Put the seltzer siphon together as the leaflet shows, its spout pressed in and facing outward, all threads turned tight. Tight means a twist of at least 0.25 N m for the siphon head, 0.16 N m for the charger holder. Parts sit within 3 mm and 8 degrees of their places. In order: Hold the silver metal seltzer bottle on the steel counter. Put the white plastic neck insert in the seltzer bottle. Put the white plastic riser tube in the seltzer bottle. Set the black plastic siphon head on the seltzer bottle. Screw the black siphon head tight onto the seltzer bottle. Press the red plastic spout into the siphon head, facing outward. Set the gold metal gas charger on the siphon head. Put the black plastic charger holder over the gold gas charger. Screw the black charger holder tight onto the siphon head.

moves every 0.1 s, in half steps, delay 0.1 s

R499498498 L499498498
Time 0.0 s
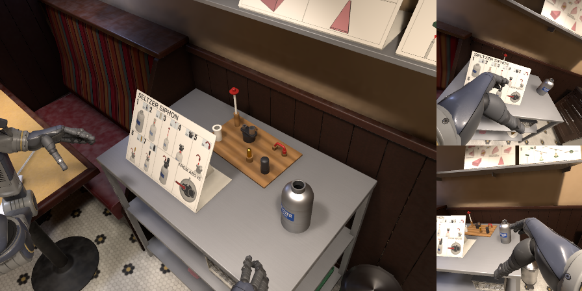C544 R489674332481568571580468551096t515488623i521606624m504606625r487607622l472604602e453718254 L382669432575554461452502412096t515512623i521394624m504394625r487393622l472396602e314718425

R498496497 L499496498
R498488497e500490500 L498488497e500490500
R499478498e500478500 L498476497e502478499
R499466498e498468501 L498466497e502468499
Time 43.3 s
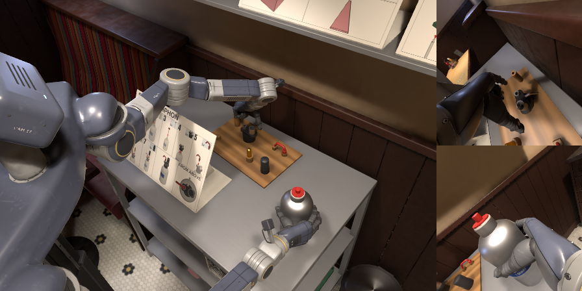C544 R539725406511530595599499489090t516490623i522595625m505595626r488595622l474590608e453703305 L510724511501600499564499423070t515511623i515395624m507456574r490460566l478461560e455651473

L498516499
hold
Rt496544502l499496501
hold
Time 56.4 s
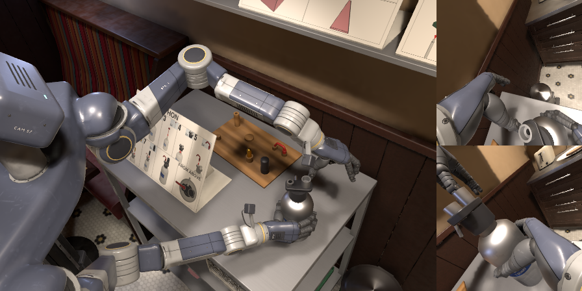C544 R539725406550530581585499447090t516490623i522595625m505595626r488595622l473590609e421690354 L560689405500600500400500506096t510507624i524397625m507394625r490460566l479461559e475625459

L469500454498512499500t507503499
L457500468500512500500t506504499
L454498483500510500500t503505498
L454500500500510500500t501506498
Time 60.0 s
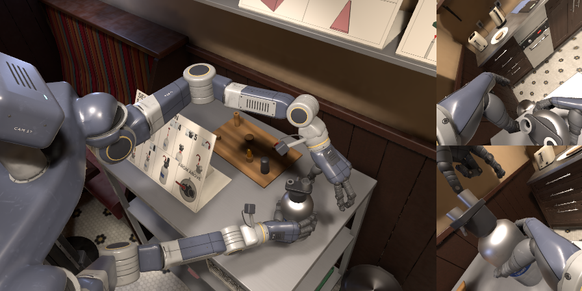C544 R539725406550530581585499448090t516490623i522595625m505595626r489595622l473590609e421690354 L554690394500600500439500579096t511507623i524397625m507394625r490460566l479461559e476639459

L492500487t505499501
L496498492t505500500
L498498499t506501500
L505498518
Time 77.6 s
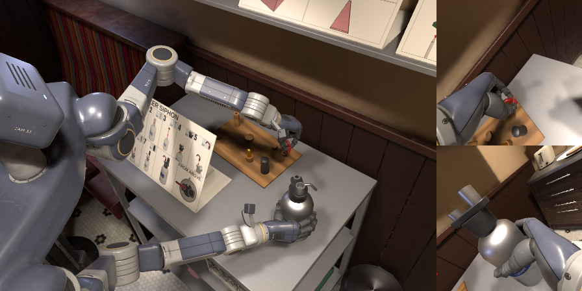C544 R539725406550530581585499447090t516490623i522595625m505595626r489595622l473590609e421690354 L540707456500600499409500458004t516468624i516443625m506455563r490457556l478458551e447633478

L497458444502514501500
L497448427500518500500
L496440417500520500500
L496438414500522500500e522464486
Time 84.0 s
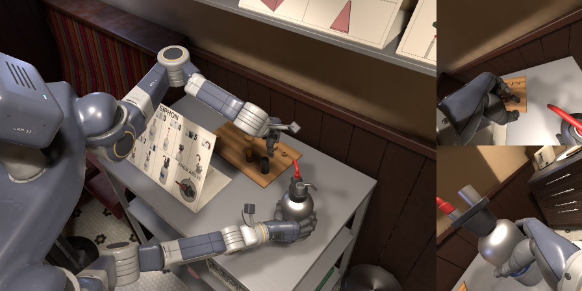C544 R539725406550530581585499448090t516490623i522595625m505595626r488595622l473590609e421690354 L525692443507600498469501405029t515484624i515423625m506457574r490459566l478461560e458633473

L476540549501440496500e505524496
L476538549502440497500e509512494
L476538549502438497500e509512494
L476536549504440498500e506526495
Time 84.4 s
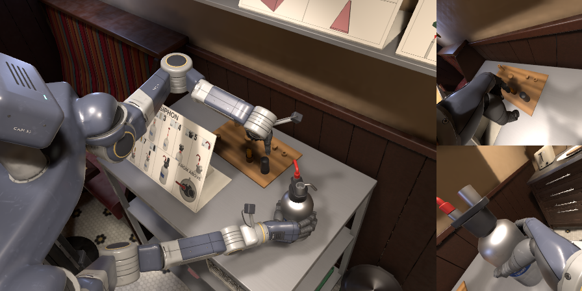C544 R539725406550530581585499448090t516490623i522595625m505595626r488595622l473590609e421690354 L520701455510600502515501401029t515484624i515423625m506457574r490459566l478461560e459637473

L478534543504446498500e502528497
L482528536502456497500
L487520525501468498500
L491512516501478498500
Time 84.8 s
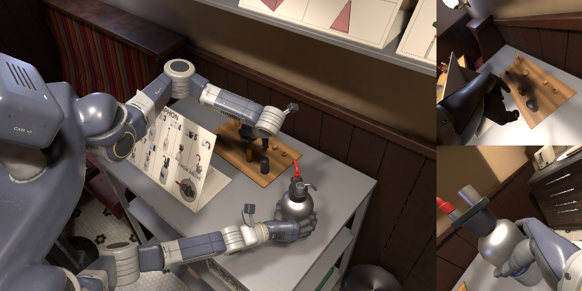C544 R539725406550530581585499448090t516490623i522595625m505595626r488595622l473590609e421690354 L515709465510599508554502416029t515484624i515423625m506457574r490459566l478461560e459643472

L495506507
L497500501500498500500
L498498499
hold
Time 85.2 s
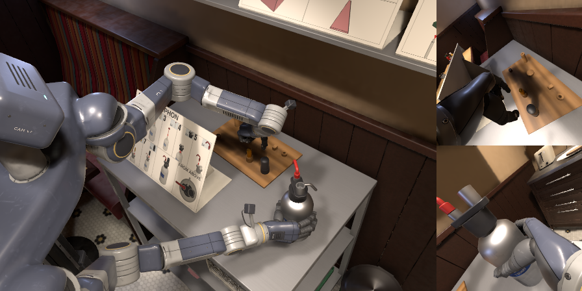C544 R539725406550530581585499448090t516490623i522595625m505595626r488595622l473590609e421690354 L514710467509599509562502421029t515484624i515423625m506457574r490459566l478461560e459645472

L500500500500498500500
L497504505500492500500
L492510512501484498500
L487518523501472498500
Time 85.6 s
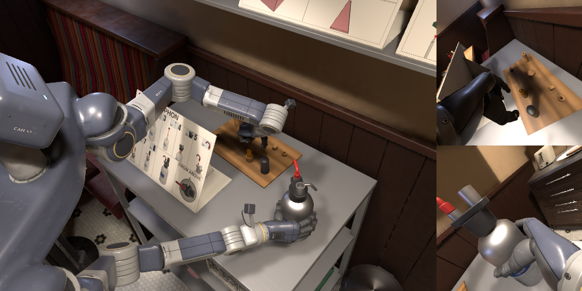C544 R539725406550530581585499448090t516490623i522595625m505595626r488595622l473590609e421690354 L514711469509599510565502424029t515484624i515423625m506457574r490459566l478461560e459645472

L484524533502460497500
L482532541502448497500e502522494
L478538546502444497500
L480548542502448497500
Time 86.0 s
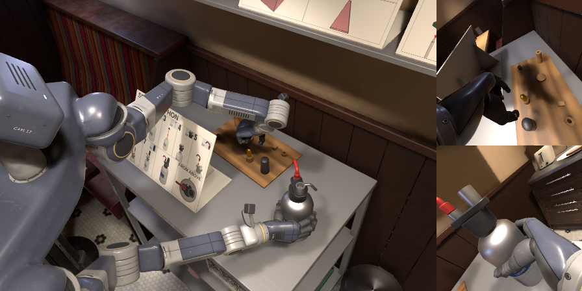C544 R539725406550530581585499448090t516490623i522595625m505595626r488595622l473590609e421690354 L510718477507599514587501450029t515484624i515423625m506457574r490459566l478461560e458650471

L483556535502458497500
L489548519501476498500
L495534507502490501500
L498516499
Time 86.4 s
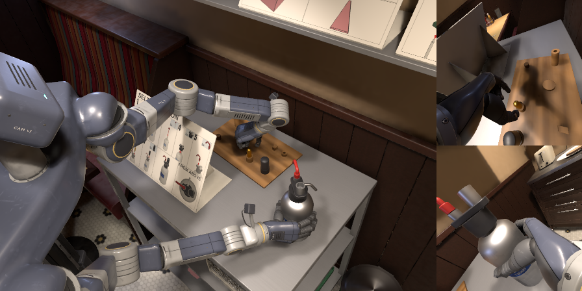C544 R539725406550530581585499448090t516490623i522595625m505595626r488595622l473590609e421690354 L507728483504599516596500474029t515484624i515423625m506457574r490459566l478461560e459657469

hold
L498498499
hold
L498500499t500495500i499504500
L498510499
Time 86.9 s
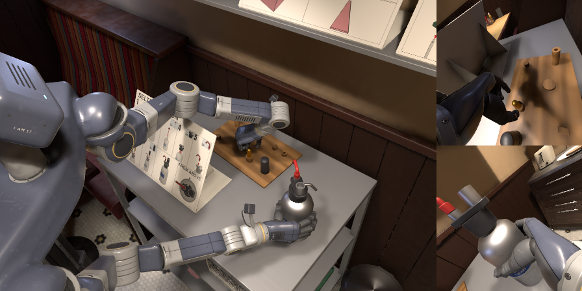C544 R539725406550530581585499448090t516490623i522595625m505595626r488595622l473590609e421690354 L507730484504599517597501475029t515484624i515423625m506457574r490459566l478461560e460658468

L498520499t500495500i500505500
L498526499t500496500i500505500e505504493
L499528497t500496500i500505500
L501522498t500496499i500504499
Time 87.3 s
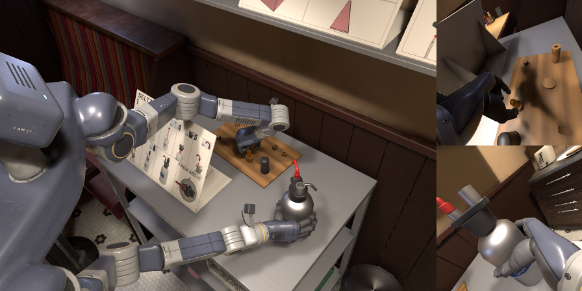C544 R539725406550530581585499448090t516490623i522595625m505595626r488595622l473590609e421690354 L507733484504599517597501475022t515479625i515427625m506457574r490459566l478461560e460660467

L499514497t500498500i500502500
L498506499t501495499i501505499m500500499
Lt500500501i500500501m500500501
Lt500501500m500500501
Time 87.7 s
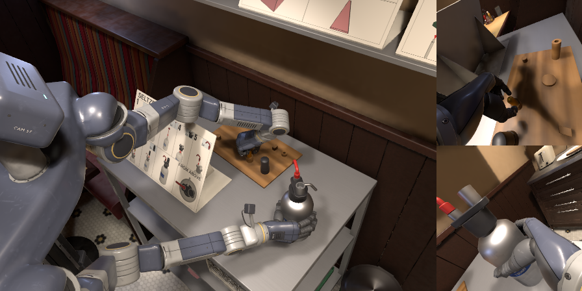C544 R539725406550530581585499448090t516490623i522595625m505595626r488595622l473590609e421690354 L507738484504599517597501475015t515474624i515432625m506457574r490459566l478461560e461661466

Rr501493500
Lt500496500i500505500
Li500507500
Lt500495500i500507499
Lt500495500i501507500
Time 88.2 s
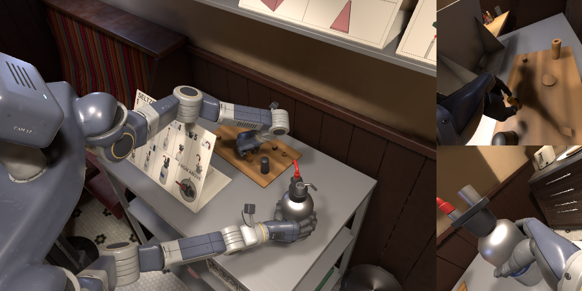C544 R539725406550530581585499448090t516490623i522595625m505595626r489595622l473590609e421690354 L507738484504599517597501475011t515472624i515435626m506457575r490459566l478461560e461661466

Li501506500
Lt500499500i500501500
Lt501494498i501506497m500500498r500500499l500500499
Lt501487496i502512495m500500497r500500497l501500497
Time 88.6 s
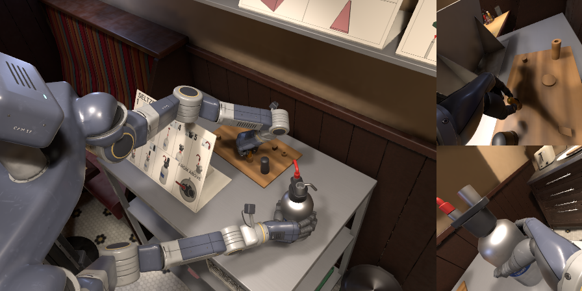C544 R539725406550530581585499448090t516490623i522595625m505595626r489595622l473590609e421690354 L507738484504599517597501475006t515470625i516440626m506457575r490459566l478461560e461661466

Lt501484495i502515495m500500497
Li502514495m500500497r500500497l501499497
L498496499t501485495i502515495m500500497r500500497
L498478499m500500497l500500498
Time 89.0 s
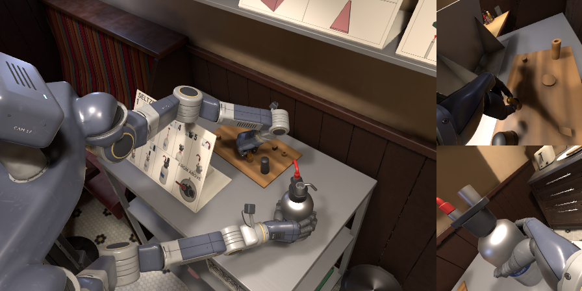C544 R539725406550530581585499448090t516490623i522595625m505595626r489595622l473590609e421690354 L507738484504599517597501475004t515468624i516441625m506456571r490459562l479461556e461661466

L498454496501502498500m500500497r500500497l500500498
L500430486501510498500
L503416468500520500500m500500497r500499497l500499498e487458523
L504420442499536502500
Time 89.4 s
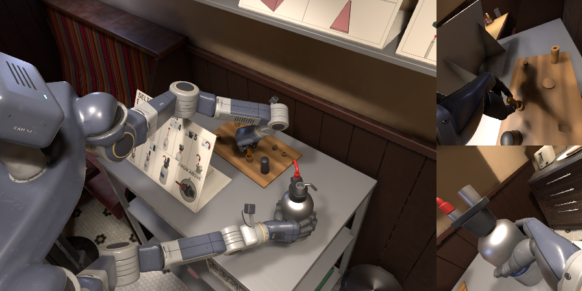C544 R539725406550530581585499448090t516490623i522595625m505595626r489595622l473590609e421690354 L508729482505598517596500471004t515467624i516441625m507456568r490459559l479460554e459658469

L504434420499552502500m500500497l500499498
L507442410500560500500m500500497r499499499e503464507
L509442409500562500500e518434503
L509442409500562500500e527410497
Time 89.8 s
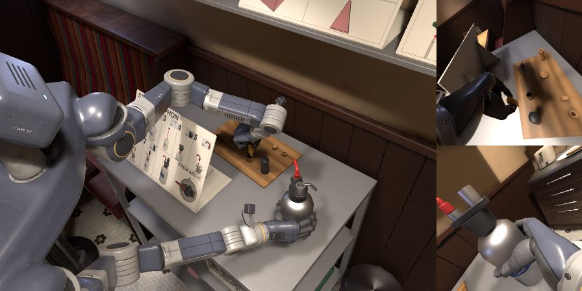C544 R539725406550530581585499448090t516490623i522595625m505595626r489595622l473590609e421690354 L509713467511598514579500439004t515467624i516441625m507456564r490458557l478459552e457649472

L508442408499560502500e533402484
L508442408499560502500t502485495m500499499r500499499l500499499e530402477
L508444408499560502500e529418472
L507442410499560502500e520438475
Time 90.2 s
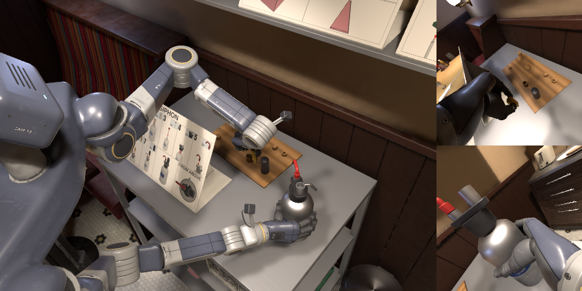C544 R539725406550530581585499448090t516490623i522595625m505595626r489595622l473590609e421690354 L511700447516598508543500410004t515467624i516441625m507456563r490458556l478459551e464628469

L508442411498560499500e516468480
Rr500492501 L515444411498562499500e516492484
L523442414500562500500e519498484
L536442420500560500500e519498484
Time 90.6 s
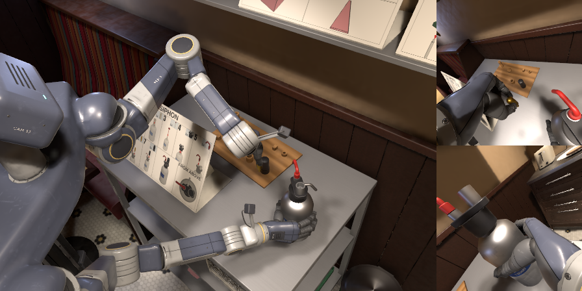C544 R539726406550530581585499448090t516490623i522595625m505595626r489595622l473590609e421690354 L514688427518598499498500400004t515467624i516441625m507455562r490457556l478458551e468620464

L550442428500560500500e516496484
L566446436500558500500e516498484
L575450445498554499500e514500487
L572458455498548499500
